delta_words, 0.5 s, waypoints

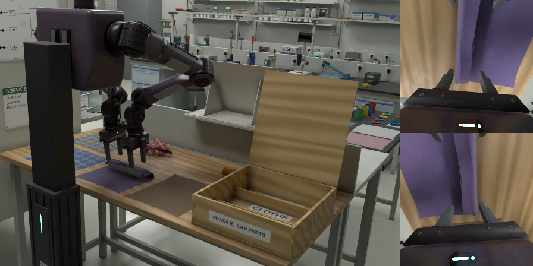R -235 623 1684, 5 100 7, 57 -8 81, 61. L -348 623 1766, 5 100 7, -57 8 -82, 60. Base. Camera 1544, 1 28 96, 100 -4 0

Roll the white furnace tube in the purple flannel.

R right 10 down 12 away 15 tipnear 15 tipleft 11 open 3 L right 10 down 12 away 15 tipnear 15 tipleft 11 open 3 B500500500
